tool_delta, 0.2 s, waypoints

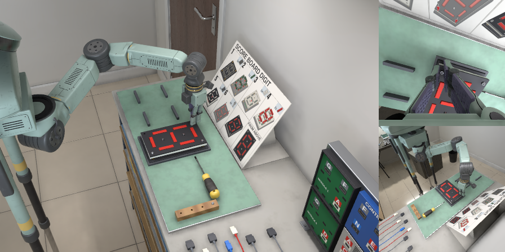R 20 1049 1200, 0 100 0, 60 0 -80, 8. Base. Camera 1115, 0 67 74, 100 0 0

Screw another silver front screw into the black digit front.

R499503499500500561492 B500500500
